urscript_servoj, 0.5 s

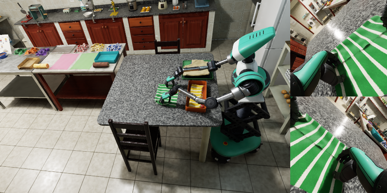R joints 57 14 -38 64 22 -64 25, 693 -127 802, 1 1 -100, 100 5 1, 37, tips 15 20 124, 21 73 125, 4 73 126, -12 74 122, -27 76 109. L joints 63 14 -48 59 26 -61 31, 700 99 802, 2 -1 -100, -100 5 -2, 38, tips 15 -20 124, 21 -73 126, 4 -73 125, -13 -74 122, -27 -76 109. Torso joints 225. Base. Camera 431 1391 2109, 26 -69 -68, -96 -23 -13
servoj([0.9964, 0.2476, -0.6696, 1.1119, 0.3787, -1.1174, 0.4435]) # right
rq_move(155) # right
set_thumb([0.015, 0.020, 0.124]) # right
set_index([0.021, 0.073, 0.125]) # right
set_middle([0.004, 0.073, 0.126]) # right
set_ring([-0.012, 0.074, 0.122]) # right
set_little([-0.027, 0.076, 0.109]) # right
servoj([1.0969, 0.2397, -0.8464, 1.0334, 0.4561, -1.0682, 0.5478]) # left
rq_move(153) # left
set_thumb([0.015, -0.020, 0.124]) # left
set_index([0.021, -0.073, 0.126]) # left
set_middle([0.004, -0.073, 0.125]) # left
set_ring([-0.013, -0.074, 0.122]) # left
set_little([-0.027, -0.076, 0.109]) # left
set_torso([0.225])
set_base([0.000, 0.000, 0.0000])

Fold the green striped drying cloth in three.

servoj([0.9902, 0.2511, -0.6691, 1.1264, 0.3708, -1.1264, 0.4573]) # right
rq_move(154) # right
set_little([-0.027, 0.075, 0.109]) # right
servoj([1.0767, 0.2628, -0.8439, 1.0856, 0.4525, -1.0885, 0.5606]) # left
set_little([-0.027, -0.075, 0.109]) # left
